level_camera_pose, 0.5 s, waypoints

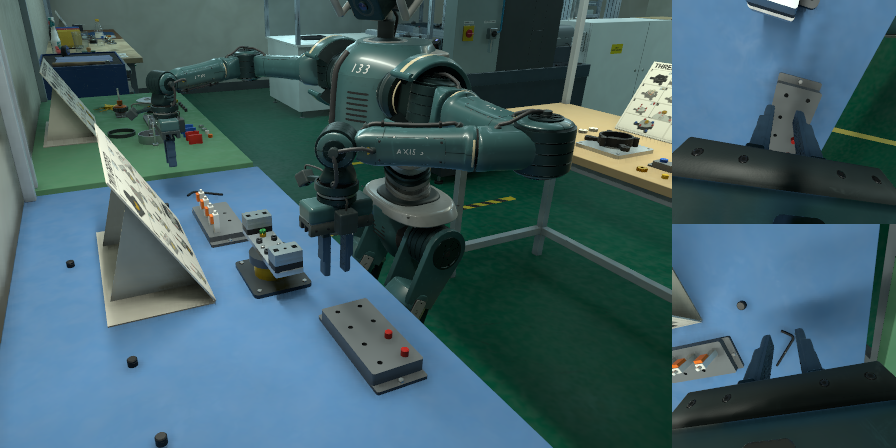R -449 449 1394, 0 100 -1, -43 1 90, 30. L 1 434 781, -1 100 1, 89 1 45, 26. Base. Camera 556, 0 42 91, 100 -1 0
R388612598500600499457501590030 L500609445499600501589501545026 B500500500

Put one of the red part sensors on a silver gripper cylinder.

L527620418499600500589501545026
